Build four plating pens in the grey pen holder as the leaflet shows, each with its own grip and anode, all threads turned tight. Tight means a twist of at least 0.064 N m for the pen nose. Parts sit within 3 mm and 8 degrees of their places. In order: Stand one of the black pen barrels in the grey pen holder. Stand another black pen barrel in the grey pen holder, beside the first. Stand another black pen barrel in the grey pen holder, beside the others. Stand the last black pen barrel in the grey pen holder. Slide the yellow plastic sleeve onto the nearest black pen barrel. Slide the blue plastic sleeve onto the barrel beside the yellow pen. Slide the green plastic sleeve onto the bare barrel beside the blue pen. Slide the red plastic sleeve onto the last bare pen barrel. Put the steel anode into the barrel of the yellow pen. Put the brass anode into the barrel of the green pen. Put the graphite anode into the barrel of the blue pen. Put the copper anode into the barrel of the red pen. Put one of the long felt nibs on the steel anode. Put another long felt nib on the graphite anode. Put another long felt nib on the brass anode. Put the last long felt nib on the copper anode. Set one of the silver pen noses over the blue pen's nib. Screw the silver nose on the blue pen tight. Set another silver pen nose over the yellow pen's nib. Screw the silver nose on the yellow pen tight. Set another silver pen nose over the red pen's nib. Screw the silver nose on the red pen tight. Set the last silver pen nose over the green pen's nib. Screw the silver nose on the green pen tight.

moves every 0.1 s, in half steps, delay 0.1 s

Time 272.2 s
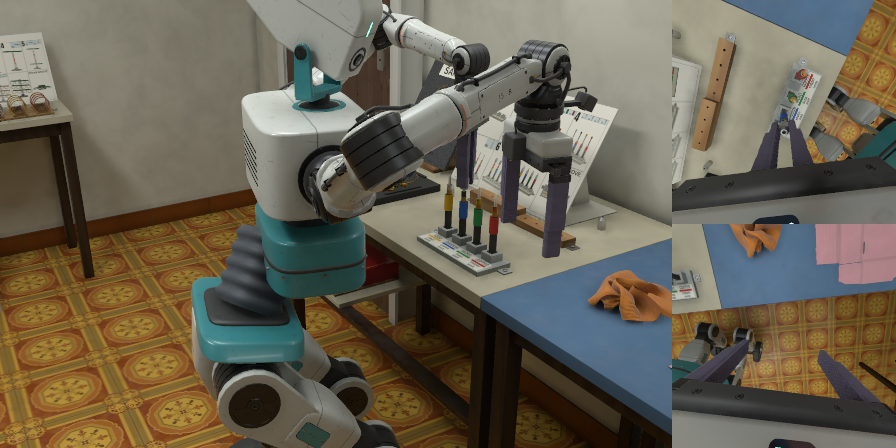C523 R573620525500600500526500403128e514571482 L566641643500600500449500414018e522565703

L500518500
L500522500
L498528502
L498528502
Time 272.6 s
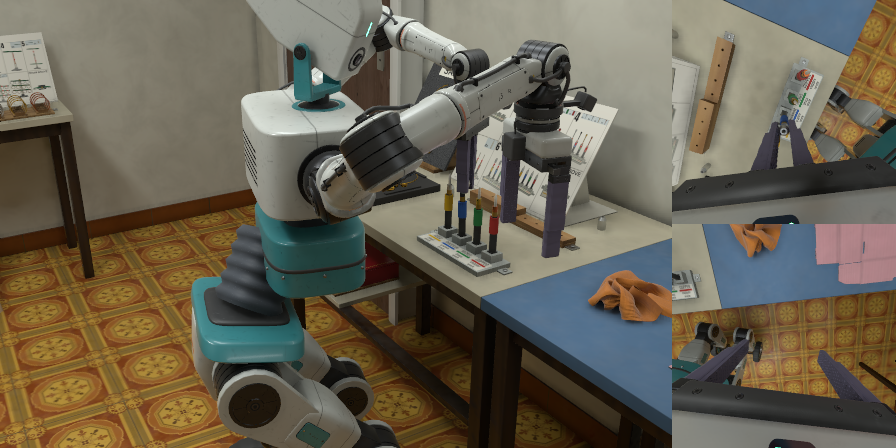C523 R573620525500600500526500403128e514571482 L566645643500600500449500414018e522566703

hold
hold
hold
hold
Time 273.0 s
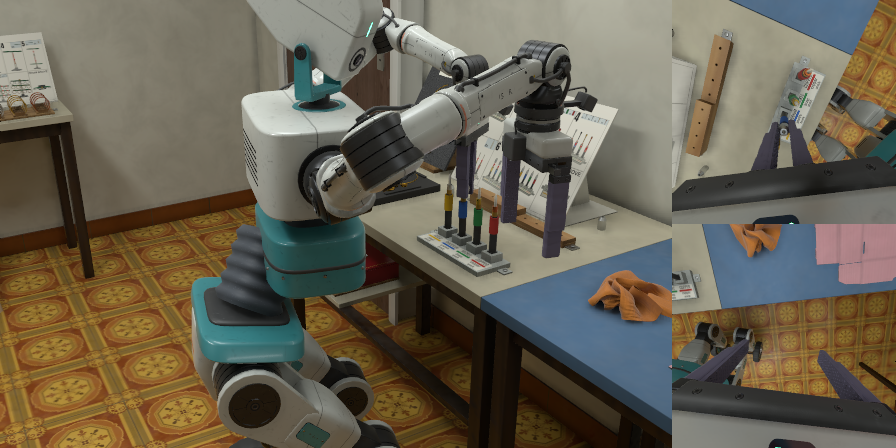C523 R573620525500600500526500403128e514571482 L566647643500600500449500414018e523567704

L498502500500530500500
L500502500500562500500
L500502500500582500500e509518507
L500502500500594500500
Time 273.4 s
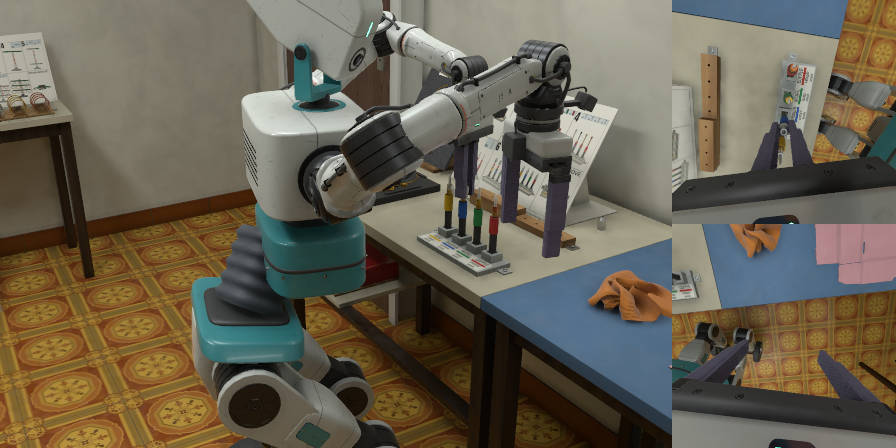C523 R573620525500600500526500403128e514571482 L566647643500600500425500433018e524569705

L500502502500600500500
L500502502500602500500
L500502502502602500500e508520503
L500502500502600500500
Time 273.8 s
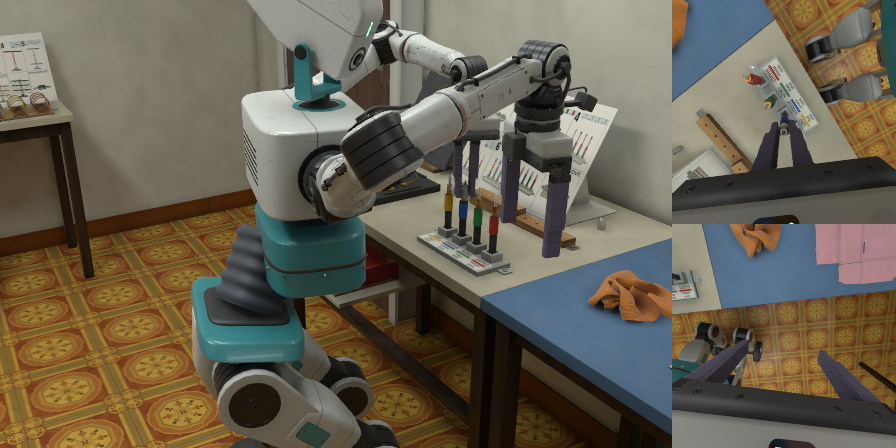C523 R573620525500600500526500403128e514570482 L566647643500600499400500503018e525575707

L500502502502600500500
L502500502502602500500
L502502502502602500500e508516501
L502502500502600498500
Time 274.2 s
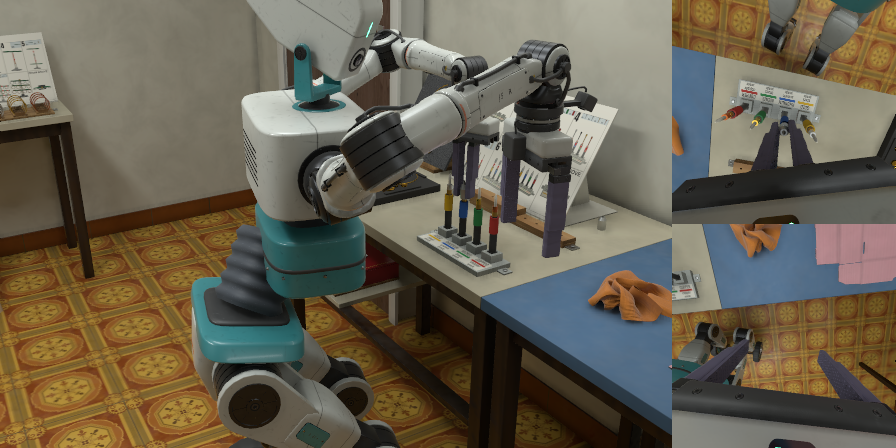C523 R573620525500600500526500403128e514571482 L566647643499600499430500572018e527580708

L502502500502600498500
L502502502500602498500
L502502500500602500500e506518501
L502502500502600498500
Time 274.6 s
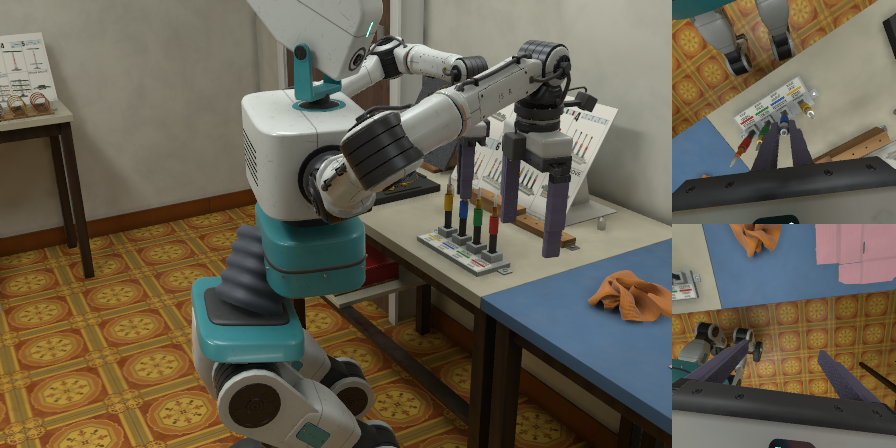C523 R573620525500600500526500403128e514571482 L566647643499600499499501600018e529584709

L502502500500588498500
L500502500500572500510
L502502500500542500508
hold
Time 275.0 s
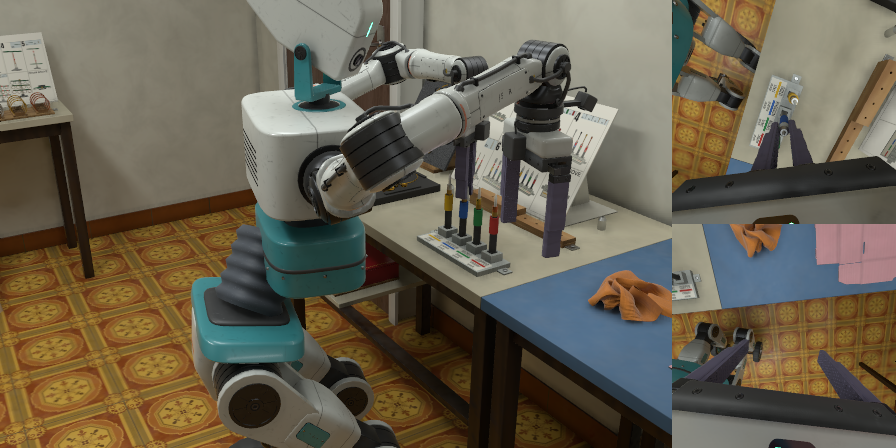C523 R573620525500600500526500403128e514571482 L566647643500600500556500583019e530587709

hold
L500498500500494498500
L500498500500468498500e496486499
L500500500500438500500
